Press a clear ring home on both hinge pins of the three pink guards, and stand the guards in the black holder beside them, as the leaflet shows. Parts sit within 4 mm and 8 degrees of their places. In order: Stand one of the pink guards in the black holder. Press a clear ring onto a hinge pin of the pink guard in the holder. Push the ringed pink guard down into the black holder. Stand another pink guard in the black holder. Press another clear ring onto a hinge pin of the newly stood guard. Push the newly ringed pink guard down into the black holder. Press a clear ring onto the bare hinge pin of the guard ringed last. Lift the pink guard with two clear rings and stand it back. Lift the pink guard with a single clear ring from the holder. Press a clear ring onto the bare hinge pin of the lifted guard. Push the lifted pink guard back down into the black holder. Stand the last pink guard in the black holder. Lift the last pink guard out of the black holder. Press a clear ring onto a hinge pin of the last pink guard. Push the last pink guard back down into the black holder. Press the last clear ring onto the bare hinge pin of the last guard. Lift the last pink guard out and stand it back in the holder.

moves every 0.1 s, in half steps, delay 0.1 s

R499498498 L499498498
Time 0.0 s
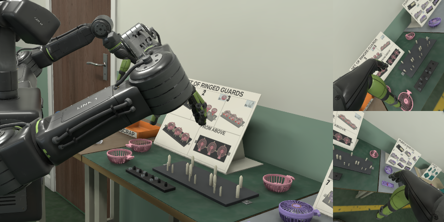C512 R510562536500600501597500524096t515488623i521606624m504606625r487607622l472604602e500526453 L477559636500600500403500476096t515512623i521394624m504394625r487393622l472396602e387546637

R499494498 L498494496
R498484496e501486502 L498484496e500488500
R498472496e500472500 L499470498e500476500
R500460496e498462501 L501458497e500464500
R501452497e497458504 L500452496e499454498
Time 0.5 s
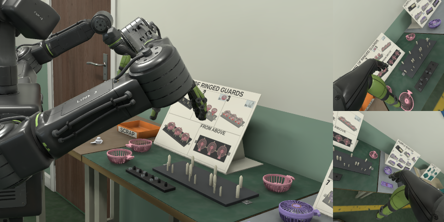C512 R510558536500600501597500524096t515488623i521606624m504606625r487607622l472604602e500523453 L477555636501600499403500476096t515512623i521394624m504394625r487393622l472396602e387543637

R499450498e499456503 L498450496e499454498
R496452497e499456503 L499452498e500458500
R496456497e499458503 L499454498e500460500
R499460498e501460502 L499458498e500464500
R499460498e501460502 L498458496e498464501
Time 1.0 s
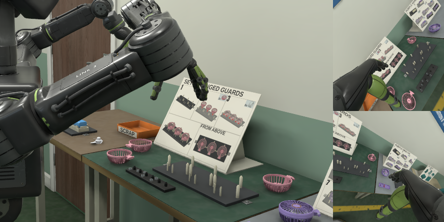C512 R510546536500600501597500524096t515488623i521606624m504606625r487607622l472604602e499512453 L477543636500600499403500476096t515512623i521394624m504394625r487393622l472396602e387530636

R498458496e501460502 L498458496e498462501
R498458496e501458502 L498456496e500460500
R498456496e501456502 L498454496e500460500
R498454496e499456503 L499454498e501460502
R498456496e499458503 L499456498e500462500
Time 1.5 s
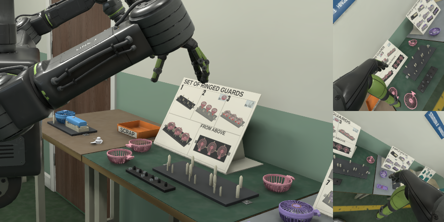C512 R510534536500600501597500524096t515488623i521606624m504606625r487607622l472604602e499500453 L477531636500600499403500476096t515512623i521394624m504394625r487393622l472396602e387519636

R499458498e499460503 L498458496e500462500
R499460498e501460502 L498458496e500462500
R498466496e503462501 L498464496e499468503
R498476496e503470501 L498476496e500480504
L498488496
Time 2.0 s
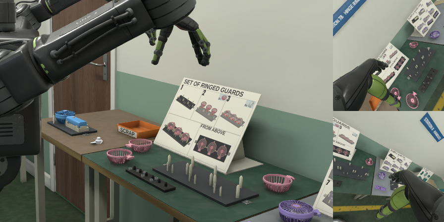C512 R510524536500600501597500524096t515488623i521606624m504606625r487607622l472604602e499489453 L477521636501600500403500476096t515512623i521394624m504394625r487393622l472396602e387509637

hold
hold
hold
hold
B500500501
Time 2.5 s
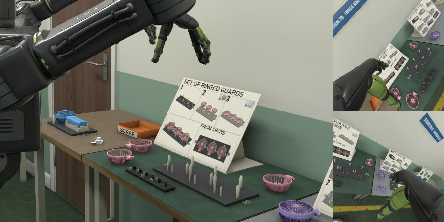C512 R510524536500600501597500524096t515488623i521606624m504606625r487607622l472604602e500488453 L477521636500600499403500476096t515512623i521394624m504394625r487393622l472396602e387508637

B505502509
B512505523
L501500502 B520508540
B527511553
B533514563
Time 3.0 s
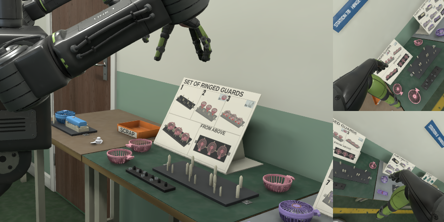C512 R511524544500600501595500530096t515488623i521606624m504606625r487607622l472604602e507488462 L472521643501600500405501470096t515512623i521394624m504394625r487393622l472396602e382508638

B535515568
B535515569
B532514564
B528512556
B522509543
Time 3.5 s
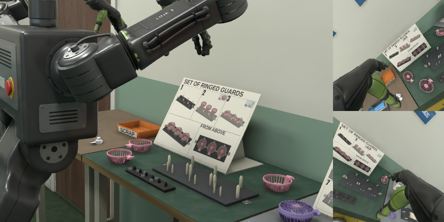C512 R514524586499600500584501554096t515488623i521606624m504606625r487607622l472604602e529488501 L450522670500600499416500446096t515512623i521394624m504394625r487393622l472396602e366508641

B514506528
B506503512
hold
hold
hold
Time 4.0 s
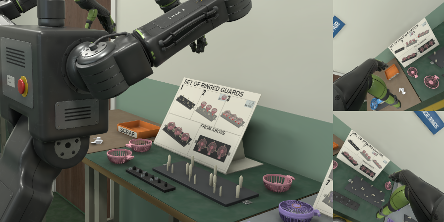C512 R512524596499600500580500560096t515488623i521606624m504606625r487607622l472604602e535487516 L443521676501600500420500440096t515512623i521394624m504394625r487393622l472396602e359508641

hold
hold
hold
hold
hold
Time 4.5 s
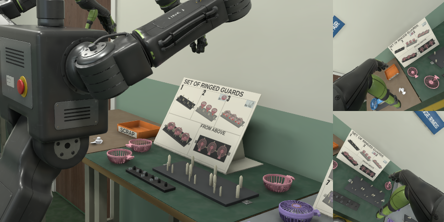C512 R513524596499600500580500560096t515488623i521606624m504606625r487607622l472604602e535488516 L443521676501600499420500440096t515512623i521394624m504394625r487393622l472396602e359508641

hold
Ri499500500m500493500r500499500
Ri497500500m500467494r500480501l501492504
Ri495500500m501444473r501448487l503463506
R499500498i495500500m502448456r502437457l507439486
